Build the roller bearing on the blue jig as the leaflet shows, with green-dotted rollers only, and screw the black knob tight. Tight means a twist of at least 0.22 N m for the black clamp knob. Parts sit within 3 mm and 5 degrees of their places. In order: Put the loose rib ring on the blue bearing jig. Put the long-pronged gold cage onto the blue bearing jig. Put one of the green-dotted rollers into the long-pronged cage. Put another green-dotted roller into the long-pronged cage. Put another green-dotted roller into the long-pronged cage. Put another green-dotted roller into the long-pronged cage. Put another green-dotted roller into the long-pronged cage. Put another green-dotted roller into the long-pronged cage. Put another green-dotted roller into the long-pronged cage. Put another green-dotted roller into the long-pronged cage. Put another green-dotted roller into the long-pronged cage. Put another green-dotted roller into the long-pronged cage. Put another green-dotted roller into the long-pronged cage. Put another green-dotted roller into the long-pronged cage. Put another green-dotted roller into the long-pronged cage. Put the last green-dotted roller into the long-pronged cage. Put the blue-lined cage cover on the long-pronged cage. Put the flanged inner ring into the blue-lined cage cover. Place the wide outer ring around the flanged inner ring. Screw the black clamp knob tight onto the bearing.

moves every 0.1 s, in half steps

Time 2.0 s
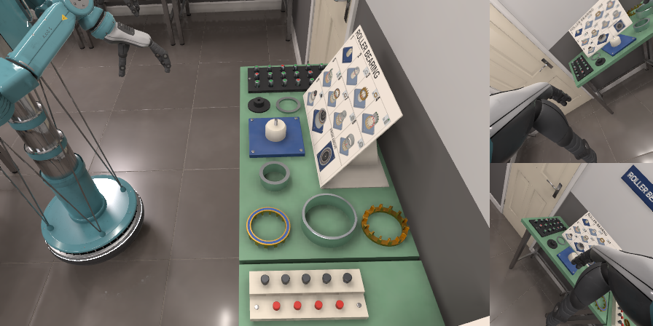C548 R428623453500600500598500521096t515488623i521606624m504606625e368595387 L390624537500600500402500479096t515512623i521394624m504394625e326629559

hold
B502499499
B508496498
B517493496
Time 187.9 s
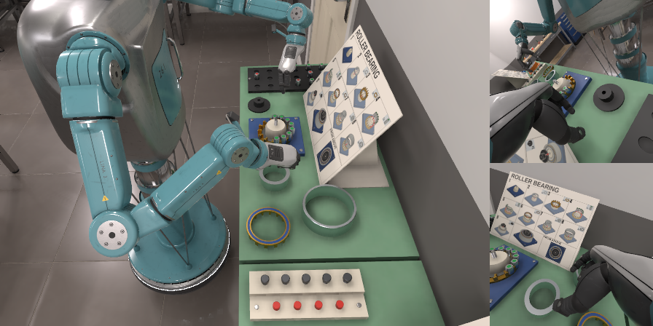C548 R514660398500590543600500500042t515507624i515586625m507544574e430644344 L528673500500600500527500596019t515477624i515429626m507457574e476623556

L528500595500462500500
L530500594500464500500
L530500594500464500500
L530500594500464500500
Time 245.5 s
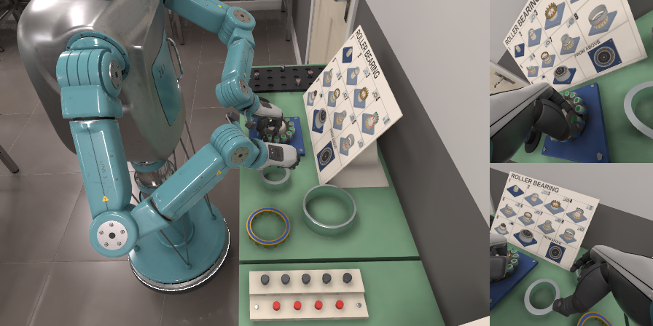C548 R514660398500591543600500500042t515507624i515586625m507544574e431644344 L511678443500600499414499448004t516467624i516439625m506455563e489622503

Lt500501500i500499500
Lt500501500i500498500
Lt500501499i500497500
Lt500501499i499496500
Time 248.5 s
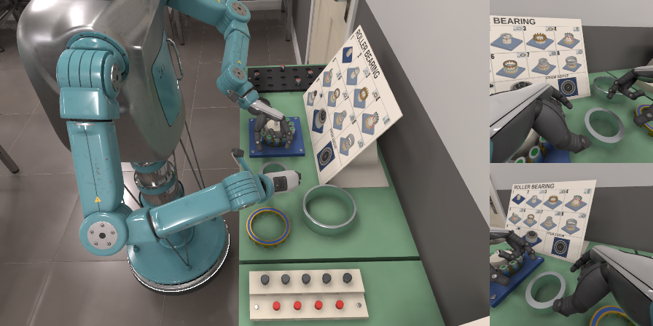C548 R515674396496577564600500507042t515507624i515586625m507544574e424648346 L513674427505576435400500493042t515492624i515414625m506456574e485628529

B493464500
B491452500
B490445499
B490443499
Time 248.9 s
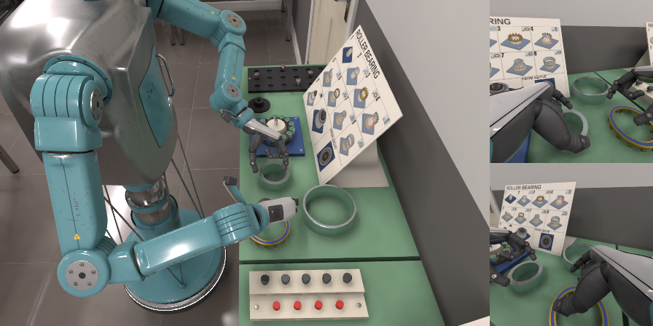C548 R511674374496577564600500506042t515507624i515586625m507544574e420648327 L509674405505576436400500493042t515492624i515414625m506456574e481628510

B491447500
B492454500
B494466500
B497480500
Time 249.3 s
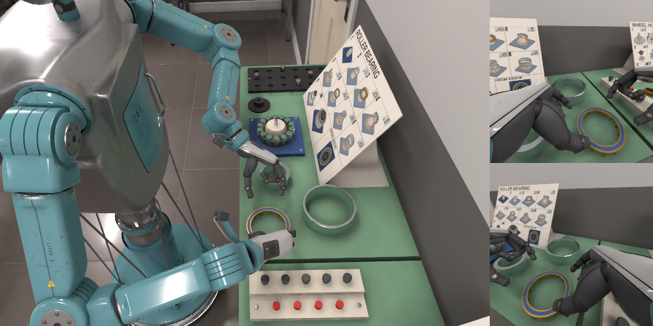C548 R508674355496577564600500506042t515507624i515586625m507544574e416648307 L506674386505577436400500493042t515492624i515414625m506456574e478628489

hold
hold
hold
hold
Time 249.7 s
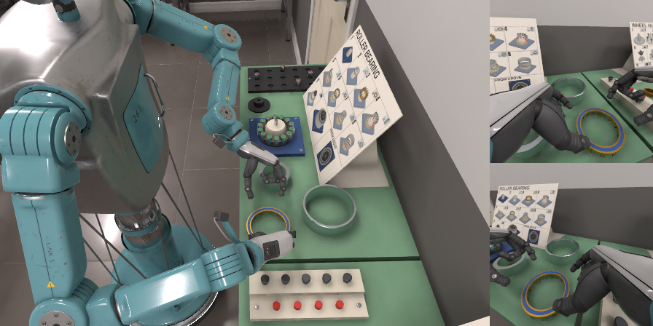C548 R508674356496577564600500506042t515507624i515586625m507544574e416648305 L506674387505576436400500493042t515492624i515414625m506456574e478628488

hold
hold
hold
R499520499 L499520496
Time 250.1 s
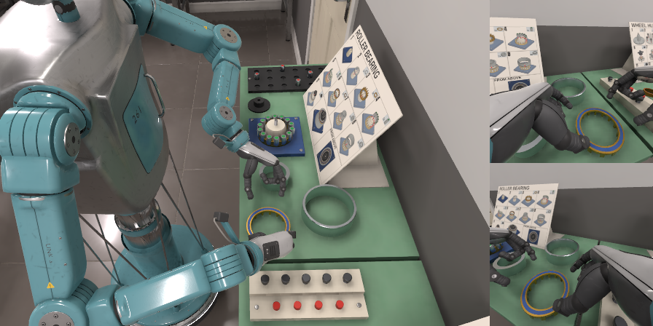C548 R508674355496577564600500506042t515507624i515586625m507544574e416648305 L506674386505576436400500493042t515492624i515414625m506456574e478628488

R498540494 L498540494
R499546496 L498546494
R500538497 L499538499
R500534500 L499534499e493510493
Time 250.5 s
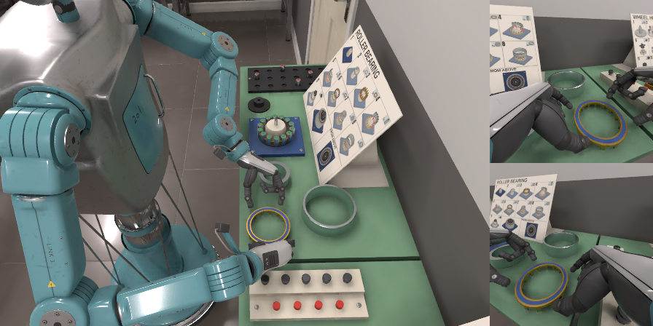C548 R508683355496577564600500507042t515507624i515586625m507544574e415649307 L506683385504576436400500493042t515492624i515414625m506456574e475633486

R499532501 L499532499
R498522507 L501520492
R499508514 L501508486
R499500517 L503500482
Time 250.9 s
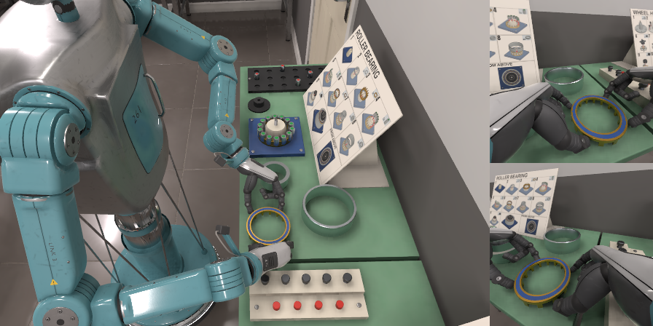C548 R508687357496577564600500506042t515507624i515586625m507544574e415650309 L506687383505576436400500493042t515492624i515414625m506456574e474634484

R499498517 L503500482
R499500514 L500500484
R499500514i501499500 L499500487i500501500
R498500513t502501500 L499500487i501502501
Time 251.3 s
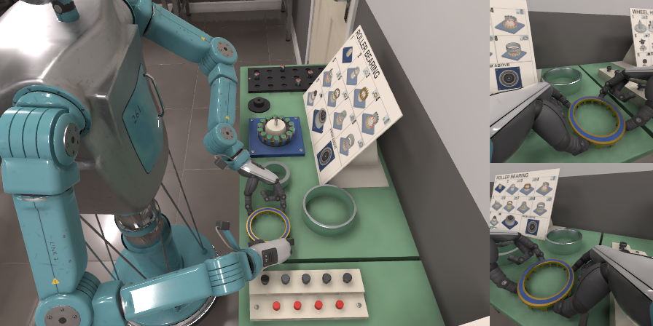C548 R508686358496577563600500506045t512506624i514588625m507544574e415651310 L506687381505577436400500493046t512495624i514411625m506456574e474634481

R498496510i502497500 L499496490t504497501i501504501
R497482508t504507501i502492501m500500499 L499480493t504494501i501507501
R498464507t504508501i502490501m500500497 L499462493t505491500i502510500m500500498
R498452507 L498448494e518474503
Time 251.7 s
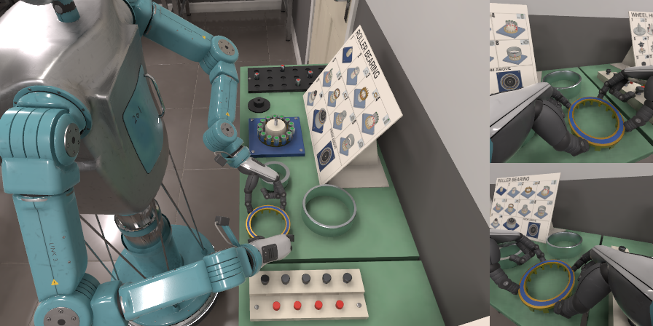C548 R508682358496577563600500506045t512506624i514588625m507544572e415651309 L506682381505577436400500493046t511495624i514412625m506456573e475633482

R498448507m500500497 L498444494i502508500m500500497
R498448510i501492500 L499446496
R499448514t505508500 L500446500
R501450523 L501448510
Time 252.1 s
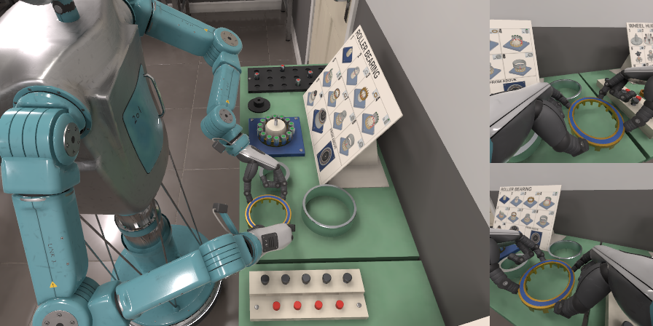C548 R508671359496577563600500506045t512506624i513588625m507544570e417649306 L506671382505577436400500493046t511495624i514412625m506456571e478628483

R501452531 L502452520t505491501m500500499e514470525
R503460543 L502458530
R504468555 L504466541499502501500t504491501m500500499
R507478577503500500500 L509476564499504501500
